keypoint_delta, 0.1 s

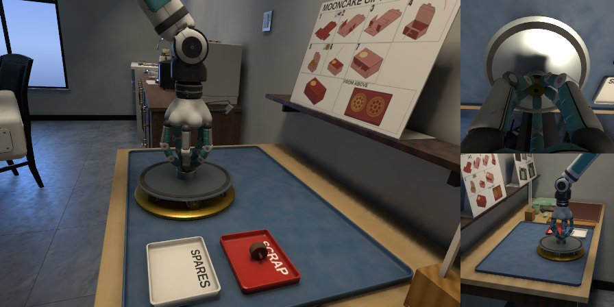R -84 245 613, 0 100 1, -55 1 -84, 28, tips 0 -21 147, 18 -6 147, 12 17 147, -14 19 147, -23 -9 147. Camera 342, 2 34 94, 100 -7 0

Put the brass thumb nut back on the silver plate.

R499501499484500511514499489t500500499i501500499m500500500r500500500l500500499
